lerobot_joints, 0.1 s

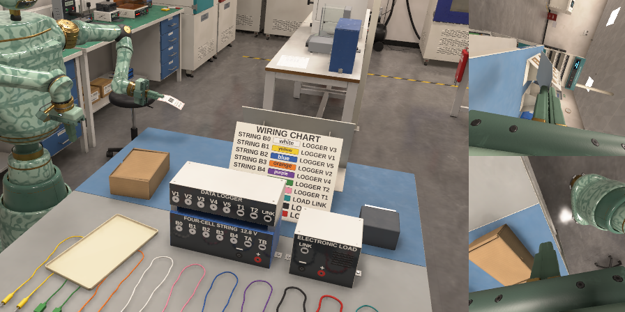R joints 116 46 -118 110 125 -75 -11, 448 -187 192, 0 17 -98, -100 0 0, 0. L joints 74 80 -122 129 -25 -84 61, 448 374 163, 99 11 -11, 10 2 99, 0. Torso joints 354. Base. Camera 1503 -1269 893, -34 82 -46, 91 41 5
{"right_j1.pos": 115.7, "right_j2.pos": 45.8, "right_j3.pos": -118.2, "right_j4.pos": 110.4, "right_j5.pos": 125.1, "right_j6.pos": -75.5, "right_j7.pos": -11.0, "right_grip.pos": 0, "left_j1.pos": 74.1, "left_j2.pos": 79.5, "left_j3.pos": -121.6, "left_j4.pos": 128.7, "left_j5.pos": -24.6, "left_j6.pos": -84.2, "left_j7.pos": 60.5, "left_grip.pos": 0, "t1.pos": 353.6, "forward.pos": 0.0, "left.pos": 0.0, "turn_left.pos": 0.0}

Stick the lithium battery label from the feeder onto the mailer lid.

{"right_j1.pos": 115.8, "right_j2.pos": 45.8, "right_j3.pos": -118.2, "right_j4.pos": 110.5, "right_j5.pos": 125.1, "right_j6.pos": -75.4, "right_j7.pos": -10.9, "right_grip.pos": 0, "left_j1.pos": 74.1, "left_j2.pos": 79.6, "left_j3.pos": -121.6, "left_j4.pos": 128.7, "left_j5.pos": -24.7, "left_j6.pos": -84.2, "left_j7.pos": 60.6, "left_grip.pos": 0, "t1.pos": 353.6, "forward.pos": 14.0, "left.pos": -39.5, "turn_left.pos": 3.3}
